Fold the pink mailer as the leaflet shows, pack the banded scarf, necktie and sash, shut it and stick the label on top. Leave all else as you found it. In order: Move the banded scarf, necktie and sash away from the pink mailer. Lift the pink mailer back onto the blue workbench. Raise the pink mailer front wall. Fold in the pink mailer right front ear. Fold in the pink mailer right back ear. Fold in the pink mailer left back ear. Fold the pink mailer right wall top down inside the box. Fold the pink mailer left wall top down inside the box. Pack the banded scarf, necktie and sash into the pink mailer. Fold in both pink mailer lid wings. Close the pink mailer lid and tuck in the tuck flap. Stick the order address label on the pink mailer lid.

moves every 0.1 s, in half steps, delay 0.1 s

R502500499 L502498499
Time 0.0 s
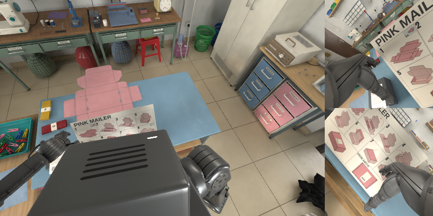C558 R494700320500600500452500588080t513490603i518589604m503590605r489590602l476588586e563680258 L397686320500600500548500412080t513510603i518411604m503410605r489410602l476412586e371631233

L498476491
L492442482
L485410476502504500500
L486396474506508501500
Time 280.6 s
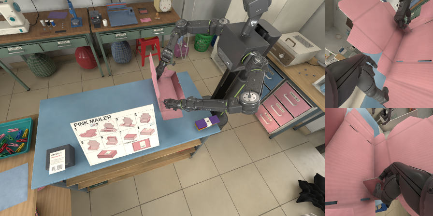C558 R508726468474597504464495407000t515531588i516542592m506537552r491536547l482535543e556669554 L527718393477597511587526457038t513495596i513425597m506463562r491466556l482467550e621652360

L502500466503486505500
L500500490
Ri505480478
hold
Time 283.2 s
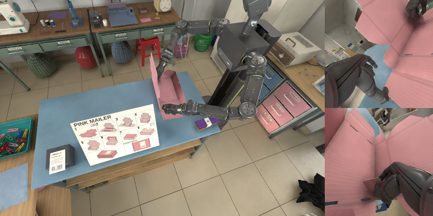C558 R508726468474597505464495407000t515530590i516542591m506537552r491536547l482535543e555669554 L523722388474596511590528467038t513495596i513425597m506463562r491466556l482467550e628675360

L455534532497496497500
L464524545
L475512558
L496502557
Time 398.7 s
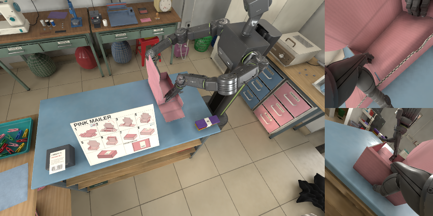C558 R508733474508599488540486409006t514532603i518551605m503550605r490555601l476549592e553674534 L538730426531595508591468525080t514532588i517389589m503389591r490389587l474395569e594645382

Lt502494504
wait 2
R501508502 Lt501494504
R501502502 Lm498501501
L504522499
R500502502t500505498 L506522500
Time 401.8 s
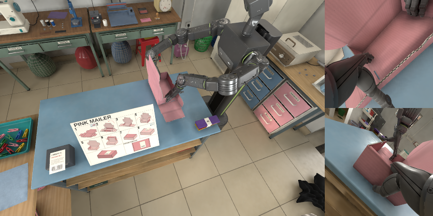C558 R508734474507599487540485410007t513531603i518550605m503550605r490555602l477548592e553675533 L539730426532594509591467525080t515531589i517389589m504390591r490389588l474395569e594645382

hold
hold
Rt501510497i499493498m500498499r500498499 L500502498
Rt502522490i499486495m501494498r500497499l500498499 L500480498t500495503m498500501
Rt504533480i498479490m501491495r500495499 L498460500
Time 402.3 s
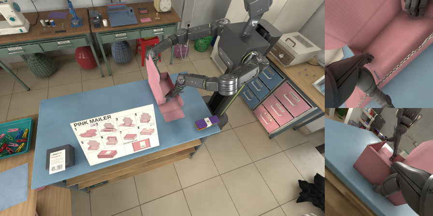C558 R508734473507599487540485410006t513531603i518550605m503550605r490555602l477548592e553675533 L539730426532594509591467525080t516531589i517389589m504389591r490389587l474395569e594645382

Rt505533480 L496444501r503500501e513464491
Ri498479490m500491496r500497499 L496430501t498502499e512456495
Rt504532480r500497499 L496420501t498504498
L496414501t498504498r503499499
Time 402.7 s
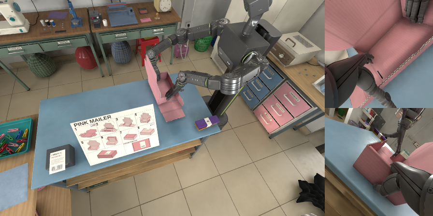C558 R507734474507599486540485410003t514533603i519550605m504549604r490550601l477548591e553675534 L540722426531595509591468525080t515527591i517389589m503389592r490390589l474395569e596640381

L499416496500504502500r502499499
L520436470502514507500m500500499r499499499
R501532502502500499500 L542460440505524514500m501500499r498499499e581482430
R501526502 L555480419508532518500e607498411
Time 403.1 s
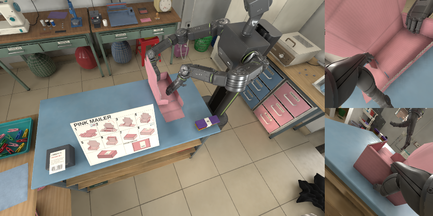C558 R507734474507599487540485410003t514534603i517549605m503549604r490549601l476548591e553675533 L540708425529595508593470522080t513531590i517389589m502389591r492389588l474395569e601632377

R501516502 L556488415510536519500
R501508502 L550494422510538519500r499500500
R503500503 L542496430507538520500
R511500505 L535498435507538520500
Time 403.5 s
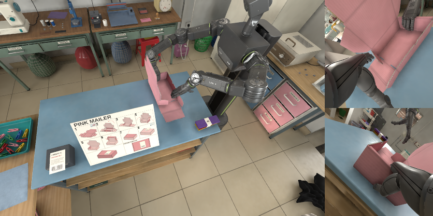C558 R507734474507599488541486410003t514534603i517550605m503549605r490549601l476548591e553675534 L549705411520598508598480501080t513531589i517389589m503389591r490389588l474395569e619634362

R520500509500500498500 L526500436507538520500
R528500513500498498500 L516502436509536521500
R530500514 L504504433509536521500
R524500512497498497500 L494506433509536521500
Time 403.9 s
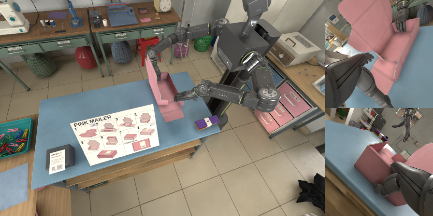C558 R509734475508599488541486410003t513534603i517550605m503549605r490549601l476548591e554675539 L553705399509599510597493478080t513531589i517389589m503389591r489389588l474395569e636640355

R516500508495498497500 L485508436507538522500
R509500506493498496500 L481508446507536522500
R505502503491498496500 L480510456507536522500
R503502503491500496500 L481512468509536523500
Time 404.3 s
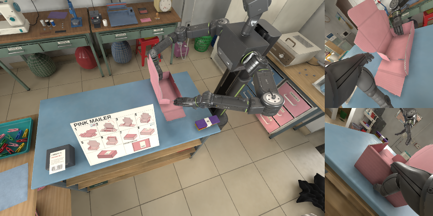C558 R512734476509599486542484411003t514534603i516550605m503549605r490549600l476547591e554675543 L551706388500599514590507457080t513531589i517389589m503389591r489389588l474395569e641645353

R503500503492500498500 L483516477509538523500
R503500503494500499500 L484522484508538525500
L485528486506538524500
L486534488507536522500
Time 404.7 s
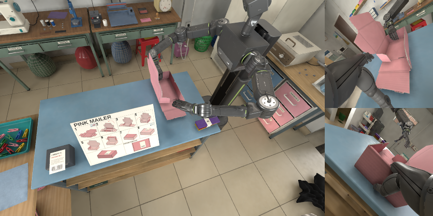C558 R513734476510598482541479411003t514534603i516550605m503549605r490548600l476547591e555677544 L547709383489597522575522437080t513531589i517389589m503389591r489389588l474395569e639654353

L486540490507536522500
L488544491509536523500
R501500502 L490544491509536523500
L495532497506526516500
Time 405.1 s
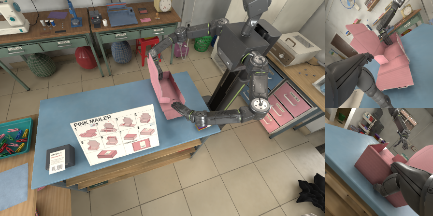C558 R513734476510598481541479412003t514534603i516550605m503549605r490548600l476547591e555677544 L544715381483594528558533426080t513531589i517389589m503389591r489389588l474395569e634660355

hold
hold
hold
hold
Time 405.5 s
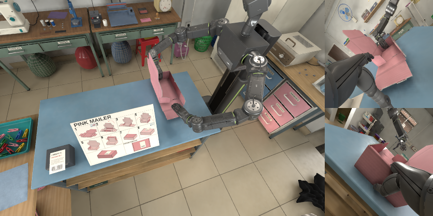C558 R513734476510598481542479412003t514534603i516550605m503549605r490548600l476547591e555677543 L543719381480592533547539421080t513531589i517389589m503389591r489389588l474395569e630664357

hold
Ri500478489r500499500
R505500503
R507498506 L501496502
hold
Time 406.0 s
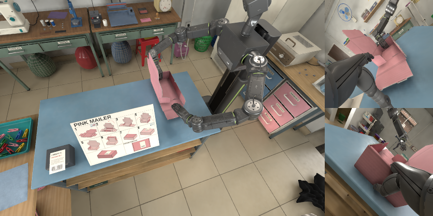C558 R513734476510598481542479412003t514533603i517550605m503548605r490548601l476547591e555677544 L543719381480592533547539421080t513531589i517389589m503389591r489389588l474395569e630664357

hold
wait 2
Li500501502m500501501
Lt500496504i499506506m500513505r500507504l500501501
Lt502490509i497513511m500550502r500539509l501517514
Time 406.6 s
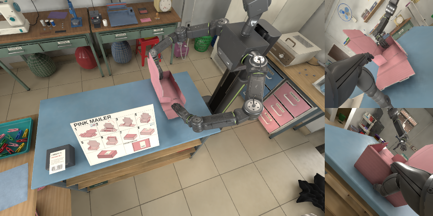C558 R513734477510598481542479412003t514533603i517550605m503549605r490548601l476547591e555677544 L543718381480592533547539421080t513531589i517389589m503390591r489389588l474395569e630664357

Lt501484512i496518512m501567482r501569491l505552516
Lt500484510i497516509m502554468r502564470l508568492
Lr503536463l506552467
Lt499494502l504522466
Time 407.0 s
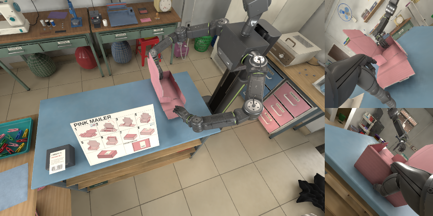C558 R513734477510598481542479412003t514533603i517550605m503549605r490548601l476547591e555677544 L543718381480592533547539421072t514516601i514407602m504456578r490456582l479446585e630664357

Lm500502495l501503483
Lm500501497r500501495l501500494
L501510502t499492500i499505501e495518505
R501500502500498498500 L499528506501504502500t500488497i500510498e489534512
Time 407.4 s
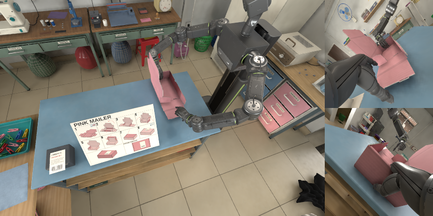C558 R513734477510598481542479412003t514533603i517550605m503549605r490548601l476547591e555677544 L543718381480592533547539421060t513510603i513411604m505463563r492466558l482468551e630664357

R502500500500496498500r500498500 L494546507503506503500t500485490i500512493e477548519
L492554508505510503500t500487488i500510489e468554527
R502500500500496500500 L494554509505508503500t500489490i500509488e470552528
R501500502500494500500r501498499l499500501 L498546508505504503500t500496495i500508493e478544523
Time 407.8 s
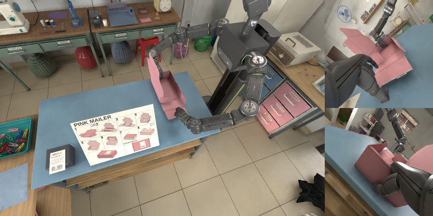C558 R513734477511598482543479412003t514533603i517550605m503548605r489548601l477547591e555677543 L542725382480591535544541420036t513493595i513426598m505463562r492466556l482468550e628671359

L500538510505502503500t500497498i500504496e484538521
Rl501499500 L497530512505500503500i500499500
Rl502497499 L495524519t500495499i500501499r500500499
L492514525t500499500i500502500
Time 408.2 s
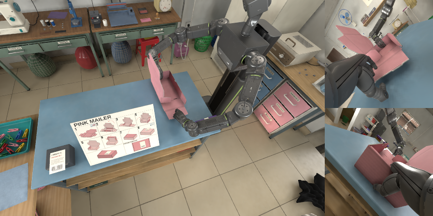C558 R513734477511598482545479413003t514533603i517550605m503548605r490547601l476547592e555676542 L542732383480590539542544421027t513488590i513433591m505463562r492466556l482468550e625678363

L492506531t501496500i501506499m500500499e494516509
L490500532t501492499i502510498m500500497r500500498l500500498e496516509
L491500529t501501500i500499500m500500501r500499500l500500501
Lt500504500i499496501m500500501r500500501
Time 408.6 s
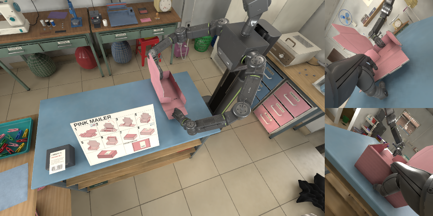C558 R513734477511598482545479413003t514533603i517550605m503548605r490547601l477546591e555676542 L540734388479589540542545421019t513483590i514438590m505463561r492467555l482468549e624680364

R504498501 Lr500500501l500500501
Lt500504500
hold
Lt500503501
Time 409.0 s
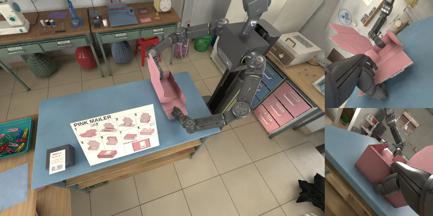C558 R513734477511598482545479413003t514533603i517550605m503548605r490547601l477546591e555676543 L539734390479589540542545421025t514487590i513435591m505463562r492466556l482468550e624681365

hold
Rt503525487i499483493m500494497r500499500l500499500
R502498499502500500500t501509497i500494498m500498499l500499500
R502496499504500501500t500499500i501501500m500501500r500501500l500501500 Lt500501500
R503496497506500501500t500499500i501501500m500501500
R505490497506500501500t500499499i500502500m500502500r500503500l500502500 Lt500500499
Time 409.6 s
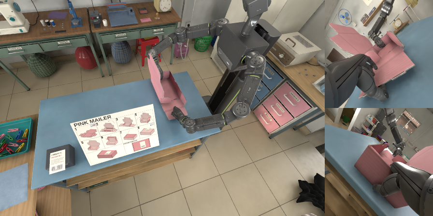C558 R513734477510598484545481413005t514531604i517550605m503549605r490547601l476546592e555676542 L539734390479589539542545421026t514488591i513435591m505463562r492466556l482468550e624681365

R505472495510500502500t500499499i500502500m500503500r500503500l500503500
R505446497512500503500t500495500i500506500m500506500r500506500l499508500e490462508
R503412497510500502500t499487501i500511500m500511501r500512501l500514500e488446514 Lt501500500
R503390495505502503500t499482501i500515500m500515501r500512501l501515501 L503498503
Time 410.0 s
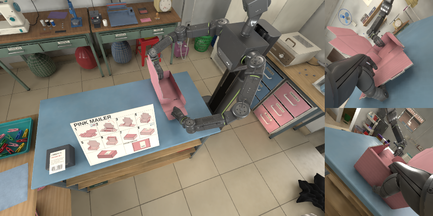C558 R513730476509599489546486412012t514528603i517554605m503552605r490551601l476550592e554673543 L539734390479589539542545421026t514487590i513435591m505463562r492466556l482468550e624681365

R508396475505512505500t499482501i500516500m500516500r500515501l500517500
R512420451506524508500i500509500r499512500l500513500 Lt501500500
R518454428510534509500l501508499
R518480418512538511500e490468475
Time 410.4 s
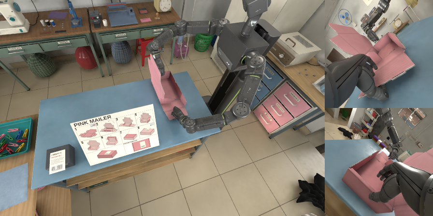C558 R514712471505600493538492408050t513508605i517572606m503571605r490570602l476572592e552663546 L539734390479589539542545421026t514488590i513435591m505463562r492466556l482468550e624681364

R519508416512538511500r500502500l501501500 Lt501499500
R517532426510536511500l500501500
R513570450506526508500
R508600475
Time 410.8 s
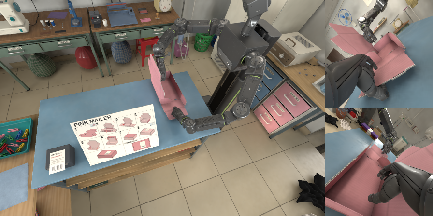C558 R516713458499600500520500402052t513507605i517572606m503572605r489572602l477574592e551660542 L539734390479589540542545421025t515487590i513435591m505463562r492466556l482468550e624681364

R503600495
R503580503
R503546505
hold
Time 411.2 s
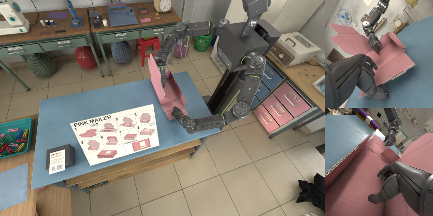C558 R517728455498600501514502401052t513507605i517572606m503572605r490573602l477574592e551667538 L539734390479589539542545421025t515487590i513435591m505463562r492466556l482468550e624681364

hold
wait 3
R500498502
hold
hold
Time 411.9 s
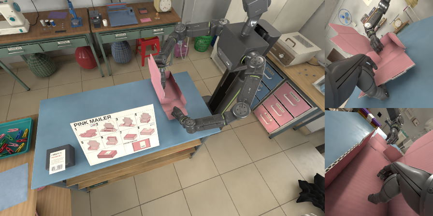C558 R517731455497600501514502401052t513507605i517572606m503572605r490573602l477574592e552668538 L539734390479589539542545421025t515487590i513435591m505463562r492466556l482468550e624681364

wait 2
R502504500
R502510500 Lt499500500
R502514500
R501516502
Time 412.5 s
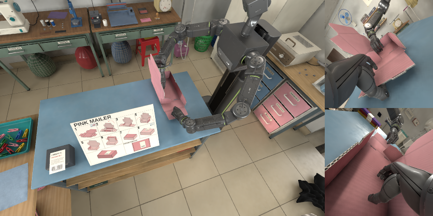C558 R517732455497600501514502401052t513507605i517572606m503572605r490573602l477574592e552669537 L539734390479589540542545421025t514487590i513435591m505463562r492466556l482468550e624681364

R501516502
R501516502
R501518502
R501524502
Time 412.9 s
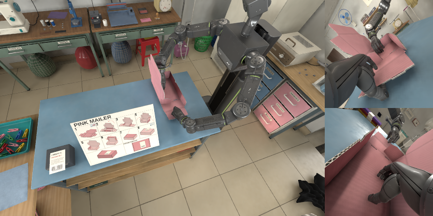C558 R517733455497600501514501401052t513507605i517571605m503572605r490573602l477574592e552670537 L539734390479589539542545421025t514487590i513435591m505463562r492466556l482468550e624681364

R501528502i501501500 Lt501500500
R501530504
R501532504i501502500
Rm501501501
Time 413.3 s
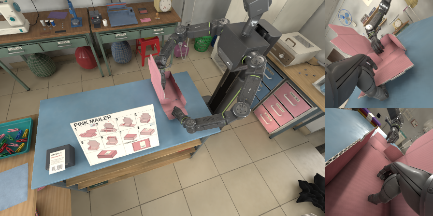C558 R517734455497600499513500401052t513506604i517570605m503571605r490573602l477574592e552671537 L540734390479589540541545421025t514487590i513435591m505463562r492466556l482468550e624681365

Ri501503501m501502501
R500534506
Ri501504501
Rt499502500m500503501
Ri500505501
R503534505
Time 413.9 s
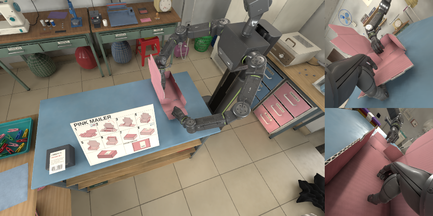C558 R517734455497600499513500401052t513506604i518570605m504571605r490573602l477574592e552672536 L540734390479589540541545421025t514487590i513435591m505463562r492466556l482468550e624681365

hold
Rt499502500i500505501m500503501 L498498500
Ri500506501 L496490501500502498500
Rm500504501 L495478505499506498500
